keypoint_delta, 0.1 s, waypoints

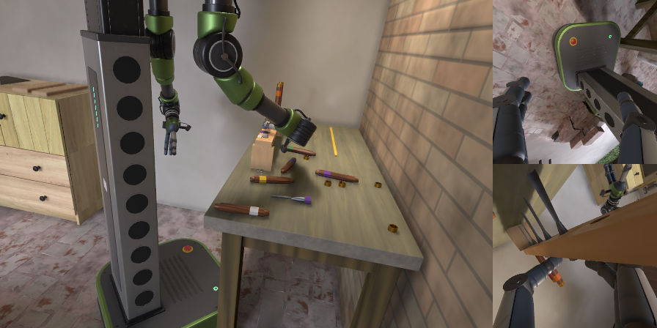R 123 294 1088, -54 8 84, -80 -36 -48, 33, tips 0 -27 145, 12 24 147, -12 22 146. L -294 492 1218, 3 92 -38, 38 -36 -85, 126, tips 0 75 145, 12 -74 147, -12 -74 147. Base. Camera 1181, 3 39 92, 100 -8 0

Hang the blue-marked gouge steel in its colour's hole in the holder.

R521473491527504509513506513t500499501i500502500m500503500 L500500500498500499502500501 B500500500
